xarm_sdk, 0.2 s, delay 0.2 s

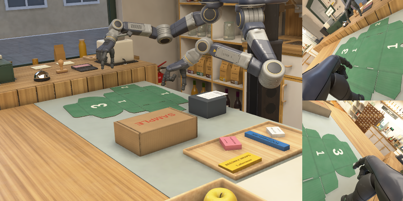R 672 -197 943, 9 13 -99, 64 75 16, 54, tips 15 0 124, 15 93 125, 6 44 74, -10 40 66, -21 39 60. L 431 155 895, 14 -10 -98, -81 56 -17, 53, tips 15 0 125, 15 -93 125, 6 -44 74, -10 -40 66, -22 -39 60. Base. Camera 956 1789 1338, -24 -93 -28, -96 26 -5
right.set_servo_cartesian([671.7, -197.3, 943.0, 171.1, -0.8, 139.5])
right.set_gripper_position(475)
right.move_thumb(15.2, 0.0, 124.3)
right.move_index(15.5, 93.3, 125.2)
right.move_middle(6.5, 44.0, 74.0)
right.move_ring(-10.2, 39.7, 66.3)
right.move_little(-21.1, 39.0, 59.7)
left.set_servo_cartesian([431.3, 155.0, 895.5, -169.9, 0.0, -124.5])
left.set_gripper_position(471)
left.move_thumb(15.3, -0.3, 124.6)
left.move_index(15.5, -93.1, 125.2)
left.move_middle(6.4, -43.9, 73.8)
left.move_ring(-10.0, -40.0, 65.9)
left.move_little(-21.6, -39.3, 59.7)
base.move(0.0, 0.0, 0.0)

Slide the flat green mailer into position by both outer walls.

right.set_servo_cartesian([696.1, -187.2, 906.3, 170.0, -0.1, 145.3])
right.set_gripper_position(472)
right.move_index(15.5, 93.5, 125.2)
right.move_middle(6.5, 44.0, 73.9)
right.move_ring(-10.3, 39.7, 65.9)
right.move_little(-21.1, 38.8, 60.1)
left.set_servo_cartesian([419.0, 146.5, 884.7, -170.0, 0.0, -124.0])
left.set_gripper_position(474)
left.move_thumb(15.3, 0.0, 124.5)
left.move_index(15.5, -93.3, 125.1)
left.move_middle(6.4, -43.9, 73.9)
left.move_ring(-10.1, -40.2, 65.1)
left.move_little(-20.8, -39.5, 59.1)
base.move(-0.1, 0.0, 0.0)
